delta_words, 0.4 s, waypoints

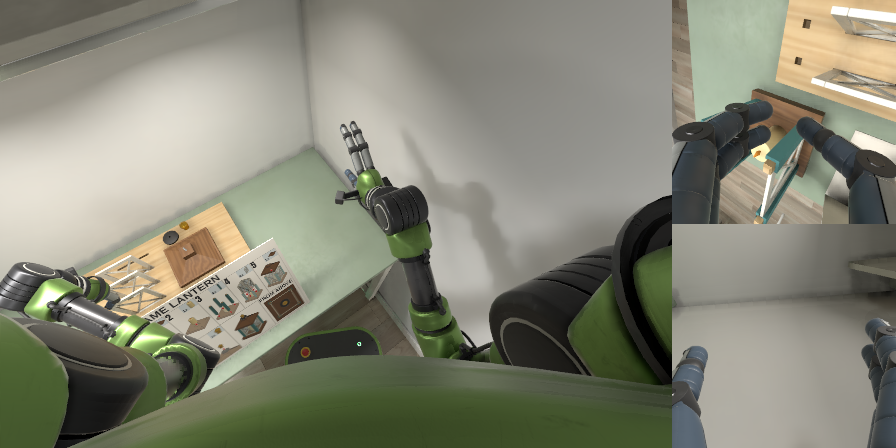R 32 532 444, -38 8 92, -3 -100 7, 126, tips 0 -75 146, 12 74 147, -12 74 147. L -635 777 110, -37 89 -27, 67 46 58, 20, tips 0 19 145, 12 -18 147, -12 -18 147. Base. Head -8 64. Camera 977, 0 90 44, 100 0 0

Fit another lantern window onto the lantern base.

R near 1t500500500i500500500m500500500 L right 12 down 8 away 34 tipaway 19 ccw 57 tipright 9 close 1t500500500i500500500m500500500 B500500500 E500499
